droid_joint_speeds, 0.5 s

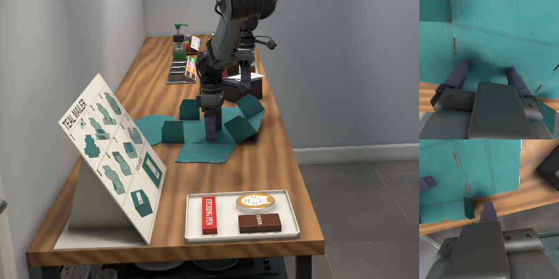R joints -45 32 -37 109 7 -53 41, 25 -178 100, 0 7 -100, 0 -100 -7, 0. L joints -16 15 -61 79 14 -58 50, 94 42 15, 0 0 -100, 0 -100 0, 89. Torso joints 738. Base. Camera -267 1851 607, 19 -93 -32, -98 -19 -5

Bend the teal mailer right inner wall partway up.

[0.27, -0.03, 0.42, -0.47, -0.62, 0.19, 0.19, 1.00, 0.01, -0.02, 0.00, -0.04, 0.01, 0.02, 0.00, 0.06, -0.001, 0.000, 0.000, 0.000]
